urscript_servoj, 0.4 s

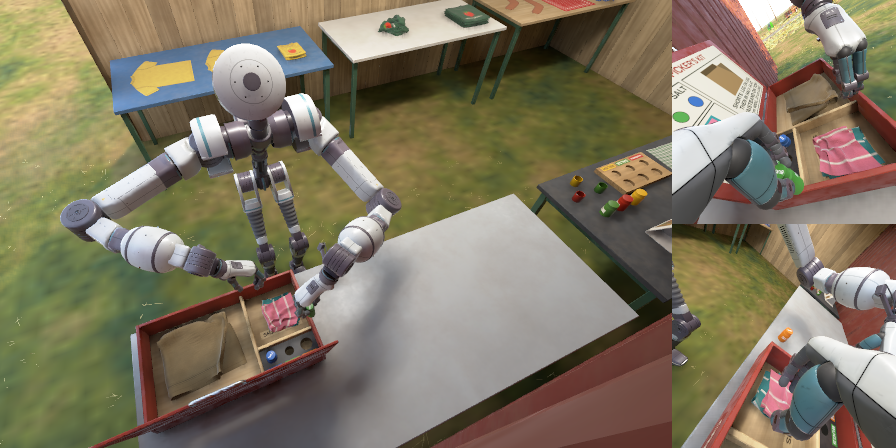R joints 98 73 -81 125 102 -56 -45, 542 -229 182, 11 -3 -99, 4 100 -2, 39, tips 21 29 153, 30 88 155, 6 88 154. L joints 84 25 -53 95 76 -79 -19, 724 -46 204, -1 1 -100, -24 97 1, 18, tips 21 -39 153, 30 -77 154, 6 -78 154. Torso joints 470. Base. Camera 1261 -182 1369, -57 25 -78, 40 92 0
servoj([1.7123, 1.2794, -1.4125, 2.1757, 1.7807, -0.9804, -0.7933]) # right
rq_move(171) # right
set_thumb([0.021, 0.029, 0.153]) # right
set_index([0.030, 0.088, 0.155]) # right
set_middle([0.006, 0.088, 0.154]) # right
servoj([1.4637, 0.4429, -0.9201, 1.6662, 1.3195, -1.3771, -0.3357]) # left
rq_move(216) # left
set_thumb([0.021, -0.039, 0.153]) # left
set_index([0.030, -0.077, 0.154]) # left
set_middle([0.006, -0.078, 0.154]) # left
set_torso([0.470])
set_base([0.000, 0.000, 0.0000])

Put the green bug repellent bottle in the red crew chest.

servoj([1.7119, 1.2797, -1.4124, 2.1758, 1.7815, -0.9793, -0.7941]) # right
rq_move(172) # right
set_thumb([0.021, 0.028, 0.153]) # right
set_index([0.030, 0.087, 0.155]) # right
servoj([1.4909, 0.3178, -0.9557, 1.5174, 1.2672, -1.3383, -0.3639]) # left
rq_move(248) # left
set_thumb([0.023, -0.052, 0.149]) # left
set_index([0.030, -0.069, 0.152]) # left
set_middle([0.006, -0.073, 0.152]) # left
